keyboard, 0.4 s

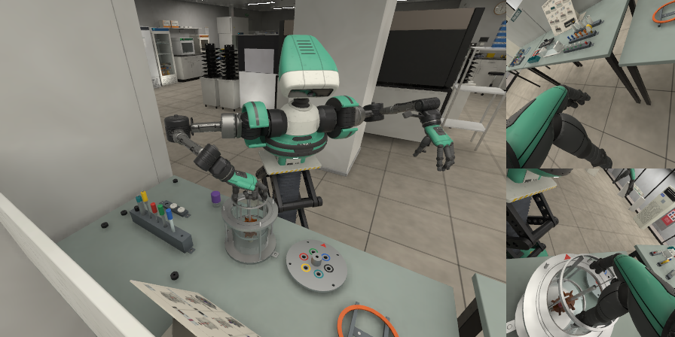R -24 492 622, 6 100 3, 98 -6 21, 85, tips 13 4 126, 24 104 125, 7 103 126, -10 40 66, -22 39 60. L 692 440 797, 0 100 0, -22 0 98, 96, tips 15 12 123, 21 -106 124, 4 -106 125, -13 -107 122, -28 -104 102. Base. Camera 703, 0 51 86, 100 1 0

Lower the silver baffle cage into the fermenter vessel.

R> f45 z11 thumb 4 -1 0
